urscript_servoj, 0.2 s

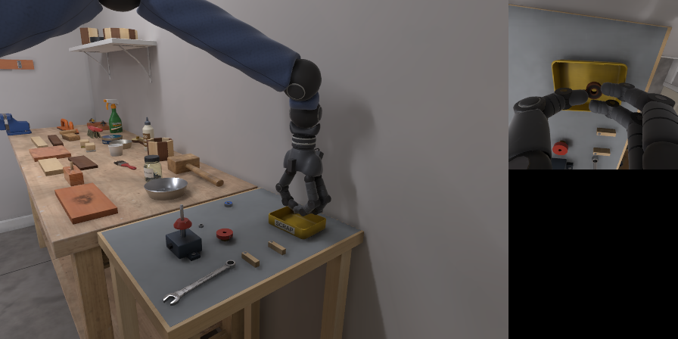R joints 120 15 124 80 53 35 -67, 732 -778 48, 0 1 -100, -52 -86 -1, 10, tips 0 -20 159, 15 21 161, -15 4 157. Torso joints 612. Base. Camera -61 -886 405, 92 27 -29, 29 -96 1
servoj([2.0928, 0.2588, 2.1601, 1.4030, 0.9173, 0.6036, -1.1726])
rq_move(239)
set_thumb([0.000, -0.020, 0.159])
set_index([0.015, 0.021, 0.161])
set_middle([-0.015, 0.004, 0.157])
set_torso([0.612])
set_base([0.000, 0.000, 0.0000])

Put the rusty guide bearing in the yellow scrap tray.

servoj([2.0771, 0.2585, 2.1667, 1.3989, 0.9166, 0.5930, -1.1753])
rq_move(255)
set_thumb([0.000, -0.014, 0.156])
set_index([0.015, 0.012, 0.157])
set_base([0.000, 0.000, -0.0001])
